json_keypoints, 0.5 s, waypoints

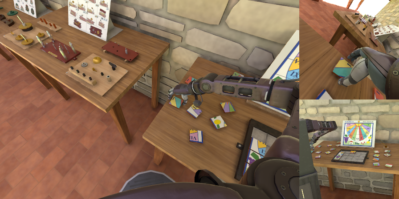R 468 -224 868, 0 1 -100, 68 73 1, 65, tips 13 1 104, 20 78 105, 5 79 105, -8 33 55, -18 33 50. Base. Camera 121 -17 1431, 55 -11 -83, -19 -98 0
{"arm": {"points": [467.2, -225.1, 987.9, 438.9, -255.2, 867.5, 496.5, -192.9, 868.3], "thumb": [12.9, 1.0, 104.3], "index": [20.0, 78.3, 105.4], "middle": [4.9, 78.9, 105.4], "ring": [-8.1, 33.4, 55.3], "little": [-17.7, 33.2, 50.4]}, "base": [0.0, 0.0, 0.000]}

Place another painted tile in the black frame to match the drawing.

{"arm": {"points": [466.7, -224.7, 972.4, 447.8, -245.0, 852.1, 487.1, -202.2, 852.8], "thumb": [12.9, 10.3, 104.3], "index": [19.9, 70.1, 105.4], "middle": [4.9, 71.0, 105.4], "little": [-17.6, 33.2, 50.5]}}
